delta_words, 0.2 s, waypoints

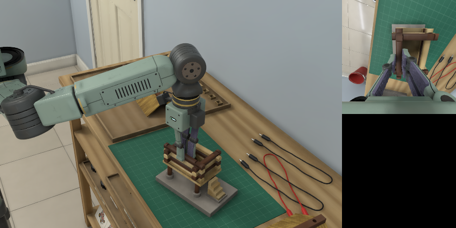R 40 648 787, 0 100 0, 69 0 73, 13. Base. Camera 779, 1 56 83, 100 -1 0

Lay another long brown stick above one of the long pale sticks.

R down 1 tipaway 0 open 19 B500500500
